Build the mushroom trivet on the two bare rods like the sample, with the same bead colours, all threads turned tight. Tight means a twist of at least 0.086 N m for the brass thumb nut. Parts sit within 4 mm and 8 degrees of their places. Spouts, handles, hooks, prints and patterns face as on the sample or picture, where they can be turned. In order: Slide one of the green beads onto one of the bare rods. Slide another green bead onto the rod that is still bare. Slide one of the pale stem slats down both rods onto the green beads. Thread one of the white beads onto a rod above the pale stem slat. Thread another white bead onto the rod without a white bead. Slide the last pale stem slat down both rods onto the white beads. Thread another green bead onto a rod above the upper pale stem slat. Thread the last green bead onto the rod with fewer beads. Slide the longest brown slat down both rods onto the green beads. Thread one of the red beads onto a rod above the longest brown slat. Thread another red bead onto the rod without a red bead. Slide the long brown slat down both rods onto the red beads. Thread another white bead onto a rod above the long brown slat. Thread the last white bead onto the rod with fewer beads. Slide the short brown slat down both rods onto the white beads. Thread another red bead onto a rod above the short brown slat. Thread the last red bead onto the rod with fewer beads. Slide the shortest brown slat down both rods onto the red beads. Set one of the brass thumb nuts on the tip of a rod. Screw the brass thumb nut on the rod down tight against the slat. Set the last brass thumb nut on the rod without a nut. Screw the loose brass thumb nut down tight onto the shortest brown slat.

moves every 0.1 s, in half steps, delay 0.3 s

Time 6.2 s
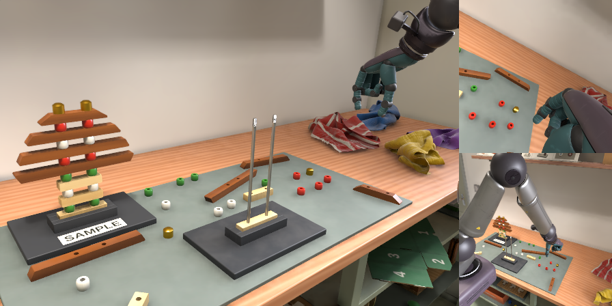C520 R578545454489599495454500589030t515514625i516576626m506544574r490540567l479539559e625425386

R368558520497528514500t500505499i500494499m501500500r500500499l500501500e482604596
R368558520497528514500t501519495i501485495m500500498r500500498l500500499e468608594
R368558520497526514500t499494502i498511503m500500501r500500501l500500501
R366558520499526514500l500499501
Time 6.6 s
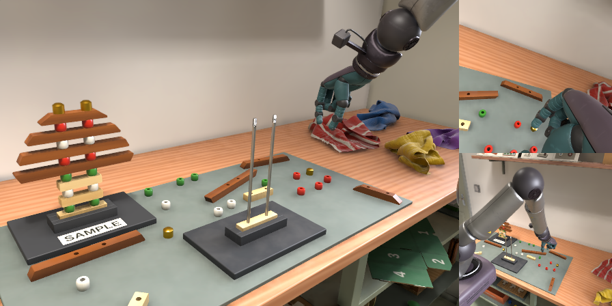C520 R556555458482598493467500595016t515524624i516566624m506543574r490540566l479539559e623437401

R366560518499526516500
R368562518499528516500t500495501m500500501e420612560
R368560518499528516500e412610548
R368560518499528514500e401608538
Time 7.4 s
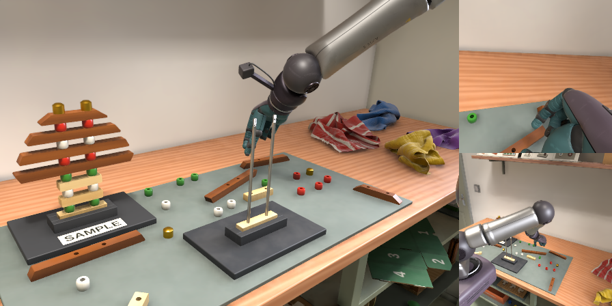C520 R513574465465594498496501600018t515523624i515570626m506543574r490540566l478539560e602471424

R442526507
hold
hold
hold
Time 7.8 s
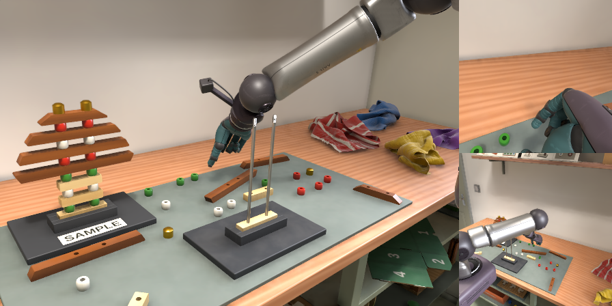C520 R494583468459591503509501600018t515523624i515570626m506543574r490540566l478539560e586485426

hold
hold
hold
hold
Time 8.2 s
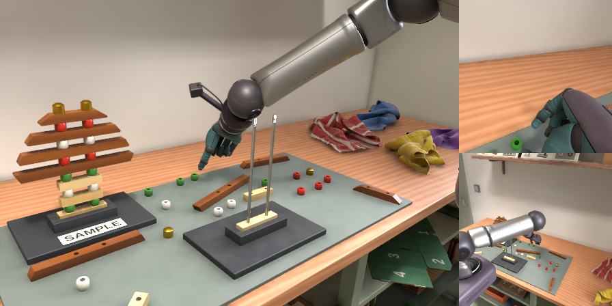C520 R490585468458591505510500599018t515523624i515570626m506543574r490540566l478539560e583488426

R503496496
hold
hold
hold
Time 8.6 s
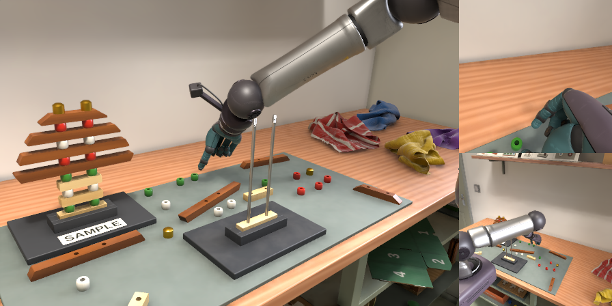C520 R490585468458591505510500599018t515523624i515570626m506543574r490540566l478539560e583488426

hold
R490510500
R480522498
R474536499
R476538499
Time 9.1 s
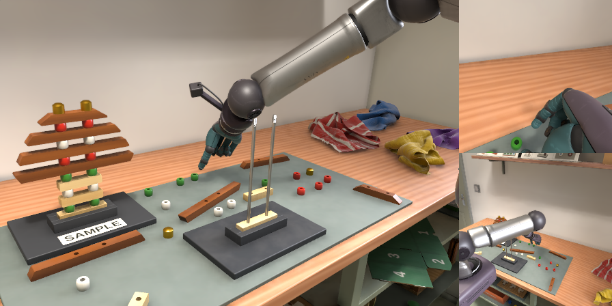C520 R490585468458591504510500599018t515523624i515570626m506543574r490540566l478539560e583488426

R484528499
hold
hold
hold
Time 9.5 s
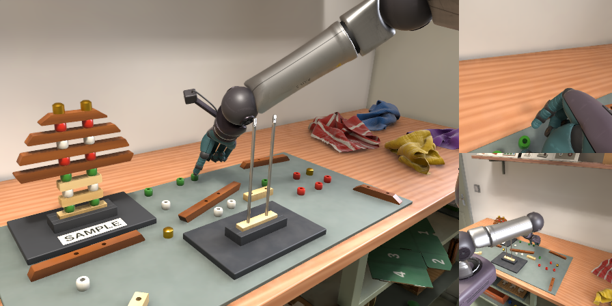C520 R487589468458591504510500599018t515523624i515570626m506543574r490540566l478539560e579492425

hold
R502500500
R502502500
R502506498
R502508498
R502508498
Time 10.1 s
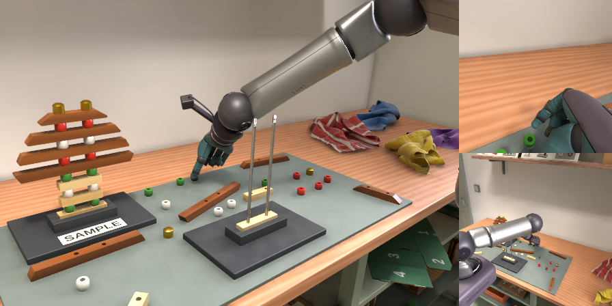C520 R486591468458591504510500599018t515523624i515570626m506543574r490540566l478539560e577493425

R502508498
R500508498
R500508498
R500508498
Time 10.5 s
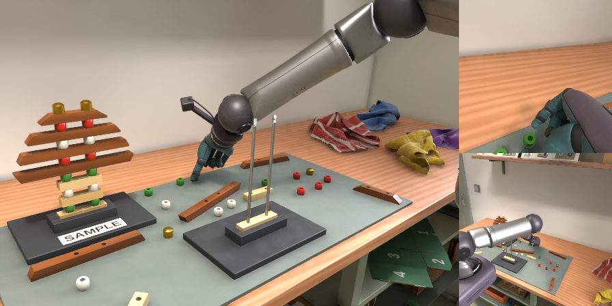C520 R486592468458591505510500599018t515523624i515570626m506543574r490540566l478539560e577494425

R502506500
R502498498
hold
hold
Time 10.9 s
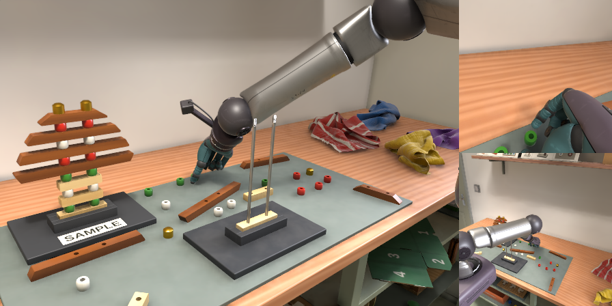C520 R486594468458591505510500599018t515523624i515570626m506543574r490540566l478539560e577495424

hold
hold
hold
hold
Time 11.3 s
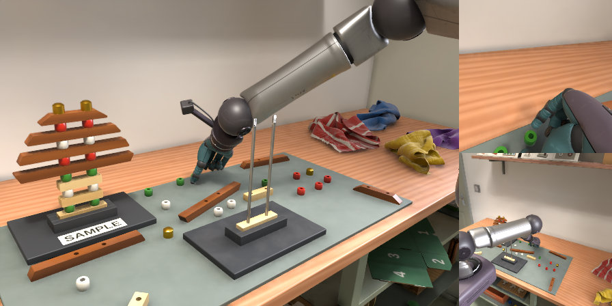C520 R486594468458591504510500599018t515523624i515570626m506543574r490540566l478539560e577495424

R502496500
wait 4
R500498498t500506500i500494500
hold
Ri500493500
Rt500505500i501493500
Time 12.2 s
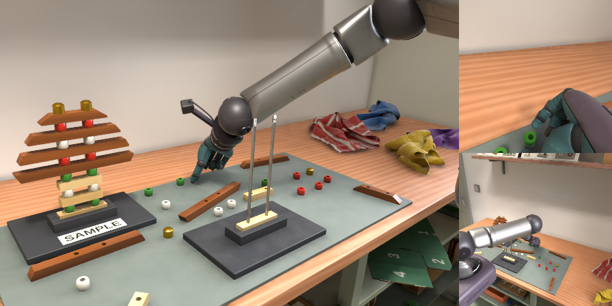C520 R486594468458591504510500599018t515523624i515570626m506543574r490540566l478539560e577495424

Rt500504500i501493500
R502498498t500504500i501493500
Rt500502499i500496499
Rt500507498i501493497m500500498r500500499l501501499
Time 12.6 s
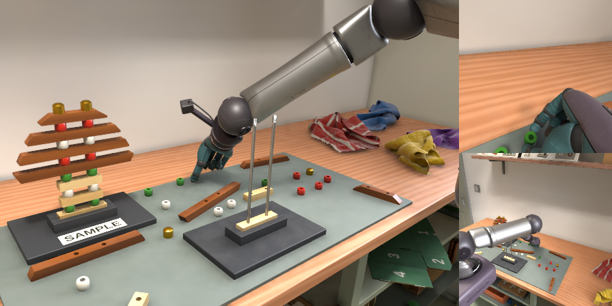C520 R486594468458591505510500599007t515530625i516561626m506543574r490540566l478539560e577495424

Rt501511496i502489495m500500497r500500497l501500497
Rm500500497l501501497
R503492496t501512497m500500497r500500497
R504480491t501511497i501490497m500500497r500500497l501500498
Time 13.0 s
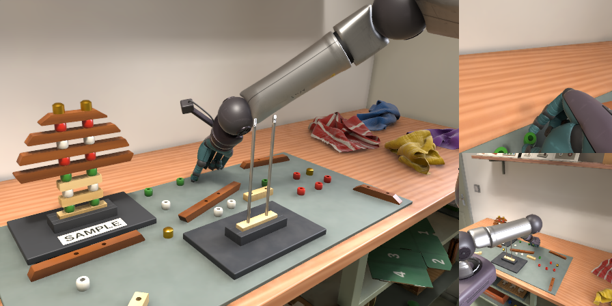C520 R486593468458591505510500599006t515530625i516559626m506544574r490540565l479539559e577495424

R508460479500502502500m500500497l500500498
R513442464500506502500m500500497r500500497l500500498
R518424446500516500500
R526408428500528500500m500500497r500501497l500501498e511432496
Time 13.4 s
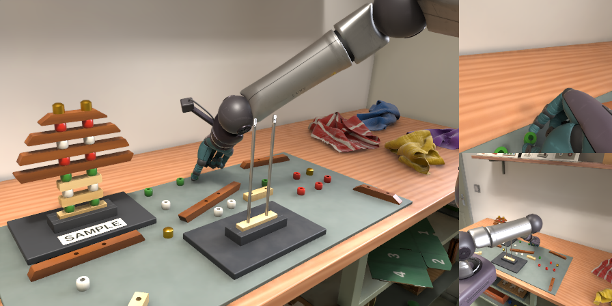C520 R486592468458591505510500599005t515531624i516559625m506544570r490540562l479540556e577494425

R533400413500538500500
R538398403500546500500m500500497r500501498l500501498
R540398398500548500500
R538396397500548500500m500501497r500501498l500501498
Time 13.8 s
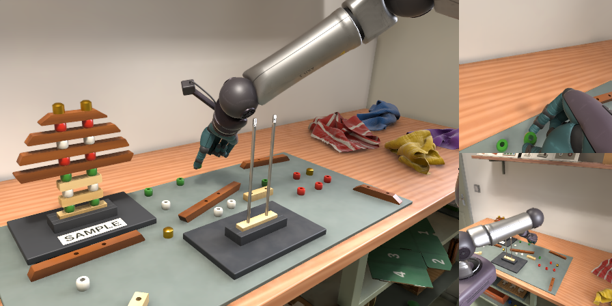C520 R489580460458590509520500598005t515531624i516559626m506544567r490541559l478540553e579485425

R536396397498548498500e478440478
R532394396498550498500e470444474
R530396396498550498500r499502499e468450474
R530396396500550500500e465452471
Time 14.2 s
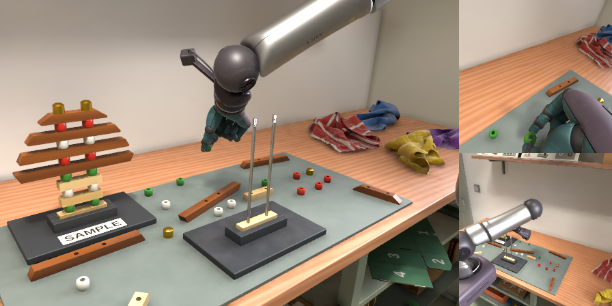C520 R495564445461590519544500590005t515531624i516559626m507545563r490541557l478541551e579474422

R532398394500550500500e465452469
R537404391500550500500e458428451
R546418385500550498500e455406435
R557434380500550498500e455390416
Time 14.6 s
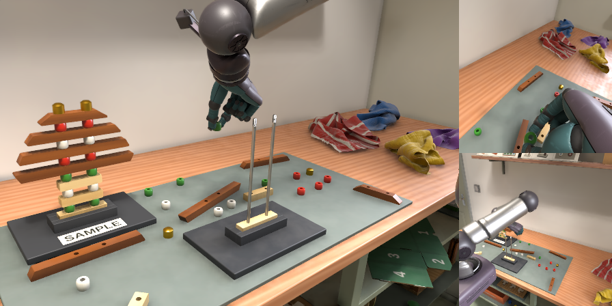C520 R499548429468590528566500575006t515531624i516559626m507545563r490543556l478542551e575465418

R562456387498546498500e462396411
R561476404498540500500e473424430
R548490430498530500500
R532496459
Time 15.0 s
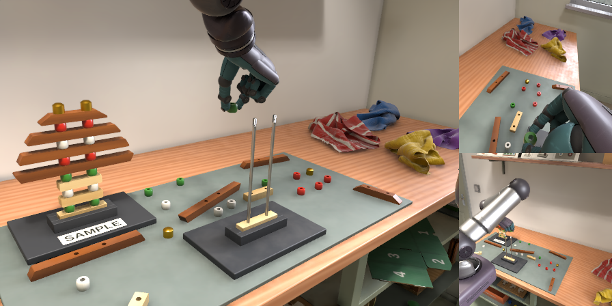C520 R507536412476590536584500555006t515531624i516559626m507545563r489543556l478542551e568452410

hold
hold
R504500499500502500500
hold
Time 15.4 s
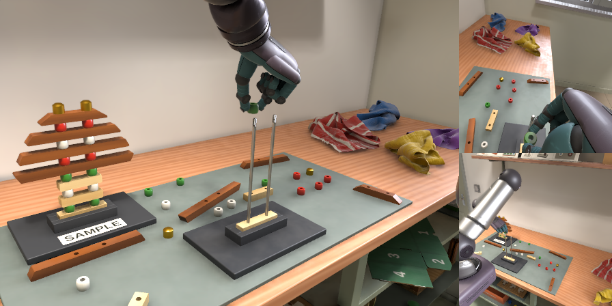C520 R514534401482590539591500541006t515531624i516559626m507545563r489543556l478542551e565442401

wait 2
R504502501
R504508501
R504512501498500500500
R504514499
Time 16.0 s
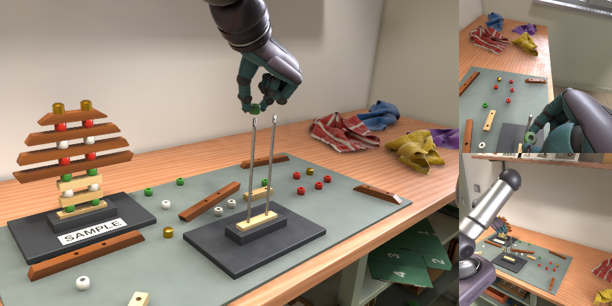C520 R514534401483590539592500540006t515531624i516559626m507545563r489543556l478542551e565442400

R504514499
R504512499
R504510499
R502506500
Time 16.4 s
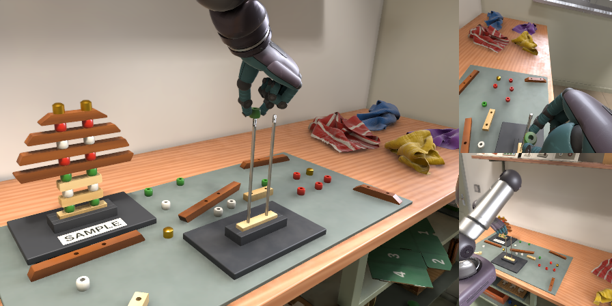C520 R515536401483591539592500540006t515531624i516559626m507545563r489543556l478542551e564443401

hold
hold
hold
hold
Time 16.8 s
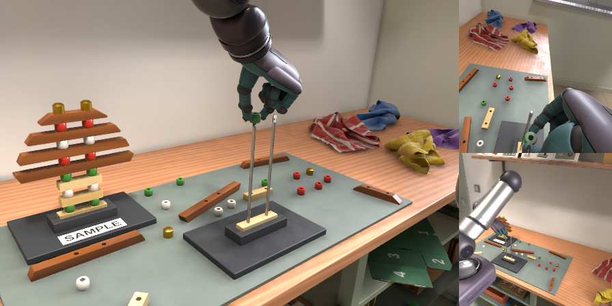C520 R515537401483591538592500540006t515531624i516559626m507545563r489543556l478542551e564444401

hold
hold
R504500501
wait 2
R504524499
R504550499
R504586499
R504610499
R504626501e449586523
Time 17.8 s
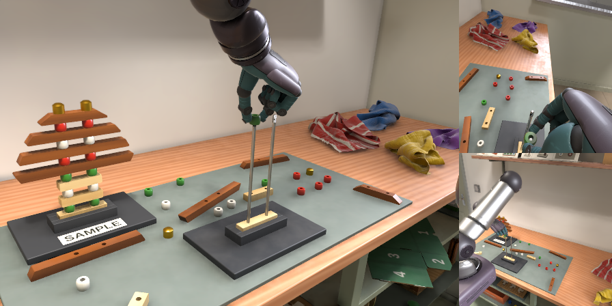C520 R515539401483591538592500540006t515531624i516559626m507545563r489543556l478542551e563445402

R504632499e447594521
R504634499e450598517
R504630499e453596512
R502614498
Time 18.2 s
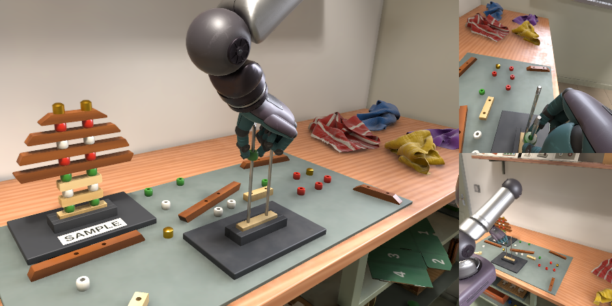C520 R515556401483591539592500540006t515531624i516559626m507545563r489543556l478542551e557454404

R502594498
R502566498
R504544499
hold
